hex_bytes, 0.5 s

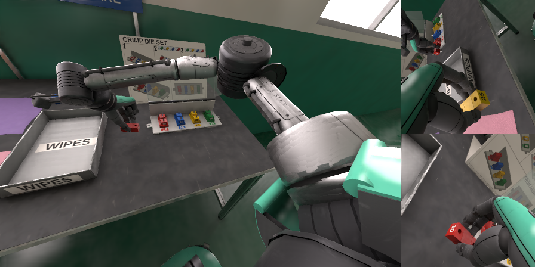R -208 336 363, 25 97 4, -17 0 99, 18, tips 15 31 124, 23 64 126, 4 63 125, -10 41 57, -21 40 52. L -461 272 25, -14 97 22, -85 0 -52, 18, tips 17 -30 124, 25 -62 125, 9 -63 125, -11 -43 56, -22 -42 51. Base. Head -37 33. Camera 406, 10 68 73, 99 -14 0

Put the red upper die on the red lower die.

6E88538176F9802427F808008008008008008008008008007F681E7EF800800800800800800800800800F99800800800800800800800800800800800800800800800800800800800800
